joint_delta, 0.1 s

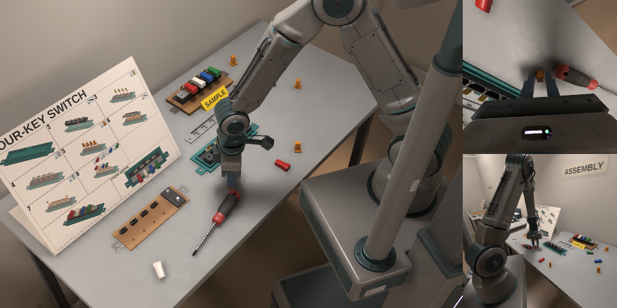R joints -40 33 24 123 -27 29 14, 265 364 30, 0 0 -100, -94 33 0, 23. Torso joints 493. Base. Camera -538 646 1076, 63 -22 -75, -33 -95 1

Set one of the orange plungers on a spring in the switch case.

R500500500500500500500477 B500500500
